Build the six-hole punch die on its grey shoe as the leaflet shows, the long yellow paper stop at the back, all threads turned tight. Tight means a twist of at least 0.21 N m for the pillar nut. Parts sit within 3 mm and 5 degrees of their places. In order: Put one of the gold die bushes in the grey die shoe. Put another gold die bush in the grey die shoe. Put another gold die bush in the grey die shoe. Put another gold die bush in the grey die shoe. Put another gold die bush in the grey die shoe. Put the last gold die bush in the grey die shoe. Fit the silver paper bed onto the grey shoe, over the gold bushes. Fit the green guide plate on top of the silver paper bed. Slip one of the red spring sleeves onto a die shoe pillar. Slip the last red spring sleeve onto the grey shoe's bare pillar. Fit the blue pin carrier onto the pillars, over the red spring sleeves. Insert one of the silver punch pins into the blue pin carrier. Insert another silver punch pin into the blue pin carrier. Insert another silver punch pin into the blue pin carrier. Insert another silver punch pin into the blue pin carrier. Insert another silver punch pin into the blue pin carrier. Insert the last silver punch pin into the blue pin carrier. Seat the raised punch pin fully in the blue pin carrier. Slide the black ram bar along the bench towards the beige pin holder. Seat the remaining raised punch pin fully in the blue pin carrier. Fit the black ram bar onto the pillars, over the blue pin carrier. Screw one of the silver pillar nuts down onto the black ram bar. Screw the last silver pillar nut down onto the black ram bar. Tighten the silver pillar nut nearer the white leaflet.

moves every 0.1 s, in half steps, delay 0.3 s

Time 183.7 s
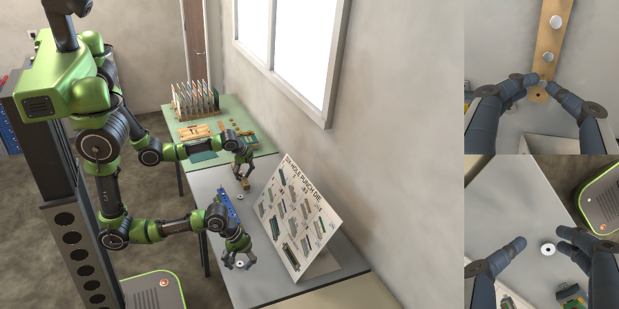C536 R502766453500600500403500522038t500472645i512527646m488527646e399725458 L510769585500600500591500541015t500513646i512489644m488473647e408719567

L497496499t500495498m500497500
L497476499m500497500
L497454499
L498436497500498500500
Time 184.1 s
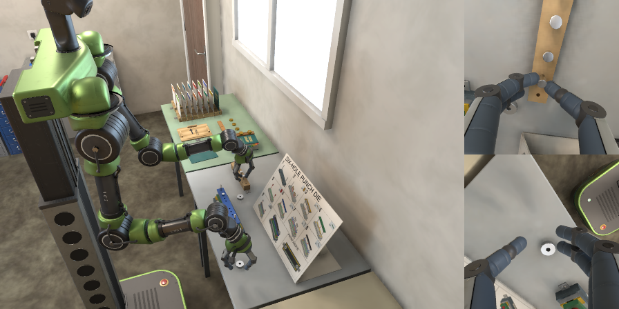C536 R502766453500600500403500522038t500472645i512527646m488527646e399725458 L510769585500600500591500541015t500511646i512488645m488470647e408719567

L494426490500494500500
L484424467500490500500
L471426442500484500500
L458434413500480500500
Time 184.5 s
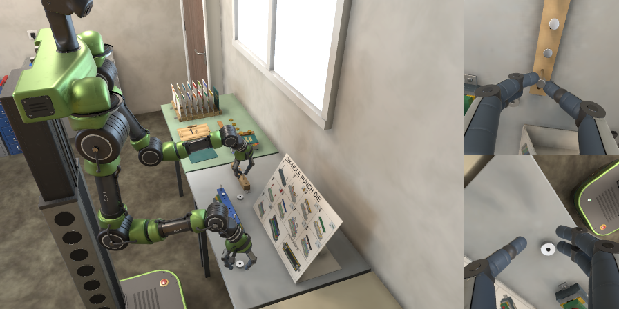C536 R502766453500600500403500522038t500472645i512527646m488527646e399725458 L509762584500600500591500541016t500511645i512488645m488468646e408719567

L447442392500476500500
L440454377500474500500
L438464369500472500500
L438478369501472502500
